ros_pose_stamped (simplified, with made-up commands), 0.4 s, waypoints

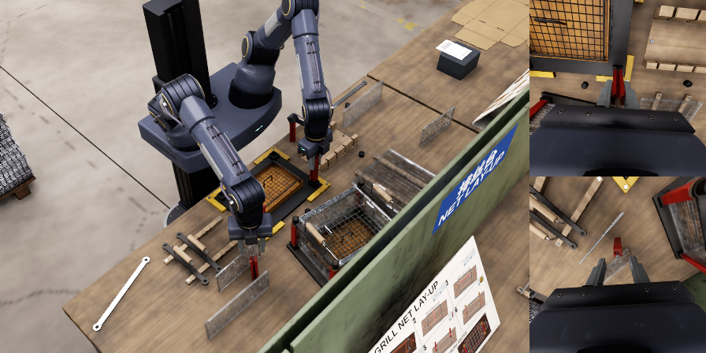R 577 -359 163, 0 0 -100, 66 75 0, 44. L 467 22 115, 0 0 -100, 0 100 0, 20. Base. Camera 1244 -926 1430, -48 46 -75, 71 70 -4
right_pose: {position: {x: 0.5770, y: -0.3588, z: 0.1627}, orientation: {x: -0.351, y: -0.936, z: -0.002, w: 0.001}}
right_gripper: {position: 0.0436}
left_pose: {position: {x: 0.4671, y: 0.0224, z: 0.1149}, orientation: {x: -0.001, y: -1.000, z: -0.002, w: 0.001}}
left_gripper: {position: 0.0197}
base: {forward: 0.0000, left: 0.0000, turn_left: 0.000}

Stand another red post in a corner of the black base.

right_pose: {position: {x: 0.5772, y: -0.3592, z: 0.1627}, orientation: {x: -0.344, y: -0.939, z: -0.002, w: -0.001}}
left_pose: {position: {x: 0.4674, y: 0.0221, z: 0.1043}, orientation: {x: -0.001, y: -1.000, z: -0.002, w: 0.001}}
left_gripper: {position: 0.0003}
base: {forward: 0.0005, left: 0.0004, turn_left: 0.000}
